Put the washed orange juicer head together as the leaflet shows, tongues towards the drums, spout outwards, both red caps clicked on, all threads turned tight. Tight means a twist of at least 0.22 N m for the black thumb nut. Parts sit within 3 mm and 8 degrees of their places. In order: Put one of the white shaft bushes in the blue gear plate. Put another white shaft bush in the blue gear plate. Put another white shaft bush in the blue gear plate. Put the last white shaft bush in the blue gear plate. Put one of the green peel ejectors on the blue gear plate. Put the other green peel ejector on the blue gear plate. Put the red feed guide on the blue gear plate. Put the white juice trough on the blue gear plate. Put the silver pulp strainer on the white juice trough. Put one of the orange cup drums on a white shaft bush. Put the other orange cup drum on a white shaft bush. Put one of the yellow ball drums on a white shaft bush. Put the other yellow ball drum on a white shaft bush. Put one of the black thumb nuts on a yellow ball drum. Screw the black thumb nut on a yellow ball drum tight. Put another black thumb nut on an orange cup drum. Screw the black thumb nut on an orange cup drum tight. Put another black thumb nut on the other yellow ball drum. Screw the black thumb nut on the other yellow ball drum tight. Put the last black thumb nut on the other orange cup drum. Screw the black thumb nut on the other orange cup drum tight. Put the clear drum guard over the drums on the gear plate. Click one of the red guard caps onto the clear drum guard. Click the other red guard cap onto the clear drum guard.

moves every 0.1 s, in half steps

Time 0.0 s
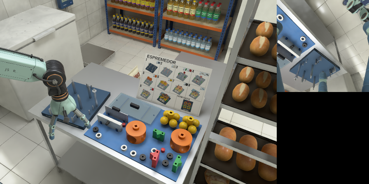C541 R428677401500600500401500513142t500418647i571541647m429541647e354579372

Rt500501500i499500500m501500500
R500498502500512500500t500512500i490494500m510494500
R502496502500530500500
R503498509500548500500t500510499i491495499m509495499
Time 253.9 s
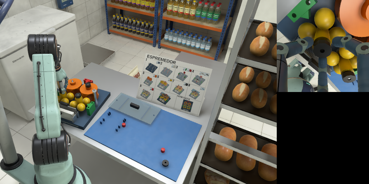C541 R384720505500600500599500512040t500472647i524513646m476513647e409609437

R500500500500398500500
R500500500500398500500
R500500500500400500500
R500500500500398500500
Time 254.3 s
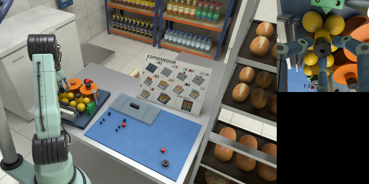C541 R384720505500600500563500578040t500472647i524513646m476513647e409609437

R500500500500398500500
R500500500500398500500
R500500500500398498500
R500500500500396498500
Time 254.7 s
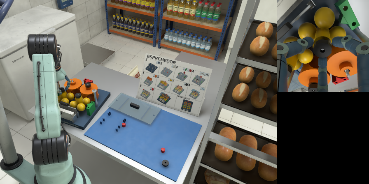C541 R384720505500600500490500600040t500472647i524513646m476513647e409609437

R500500500500396500500
R500500500498400500500
R500500500498400500500
R500500500500398500500
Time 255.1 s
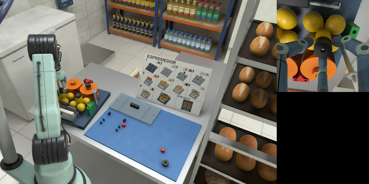C541 R384720505500600499423500563040t500472647i524513646m476513647e409610437

R500500500500398500500
R500500500500400500500
R500500500500398500500
R500500500500398500500
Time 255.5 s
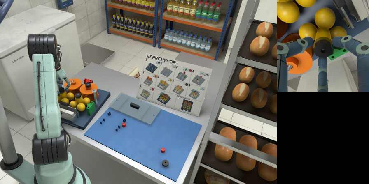C541 R384720505500600499400500491040t500472647i524513646m476513647e409610437

R500500500500398500500
R500500500500400500500
R500500500502398500500
R500500500502396500500
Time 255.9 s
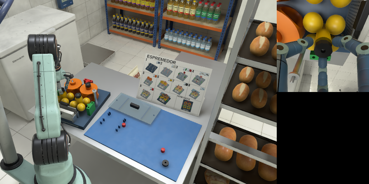C541 R384720505500600500435500424040t500472647i524513646m476513647e409609437

R500500500500396500500t500505500i496498501m505498500
R500500500500400500500
R500500500500406500500t500505500i496498500
R500500500500442498500t500503499i496498498m505497498
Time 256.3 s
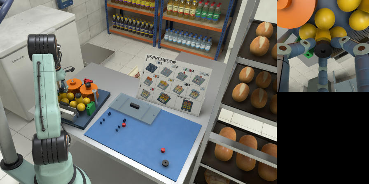C541 R384720505500600500506500400032t500477647i521512647m480512647e409609437

R500500500500488500500t500507497i491495495m510494495
R500500500500544500500t500501500i499499500m501499500
R500500500500588500500m501499500
R500498500500604500500t500504499i495498499m506496498
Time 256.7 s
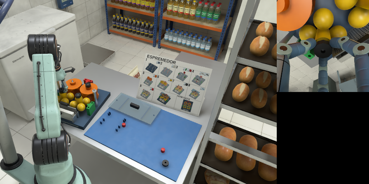C541 R384720505500600500480500402030t500477647i521511647m480512647e409610437

R500500500500608500500t500508496i488496495m511493494
R500500500500610500500t500507497i489497496m510493495
R500500500500608500500t500504498i492499497m507495497
R500500500500608500500m506495497
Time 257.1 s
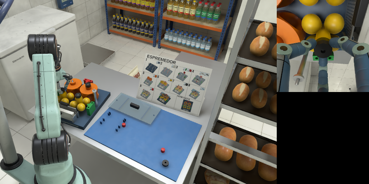C541 R384720505500600500414500449028t500479646i520510646m481511646e409610437

R500500502500608500500
R500500502500610500500t500505498i491499497m507494497
R500500502500610500500t500506498i490498496m508494496
R500500502500610500500m508493496
